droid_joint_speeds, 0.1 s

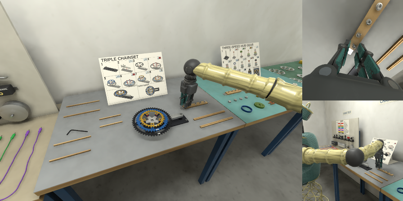R joints 97 41 87 95 -86 -91 -74, 797 -172 890, 1 -1 -100, -79 -61 0, 24. Torso joints 520. Base. Camera 138 4 1384, 81 5 -59, 6 -100 0

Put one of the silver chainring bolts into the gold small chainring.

[0.05, -0.04, -0.05, -0.05, 0.04, 0.00, 0.83, 0.76, -0.004, 0.000, 0.000, 0.00]
